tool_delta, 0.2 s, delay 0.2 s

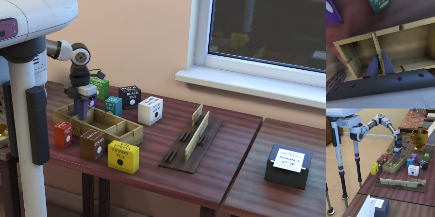R -252 698 1453, 0 100 0, 81 0 -59, 18. Base. Camera 750, 2 41 91, 100 -5 0

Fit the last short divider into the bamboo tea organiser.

R501501474499500502500 B500500500
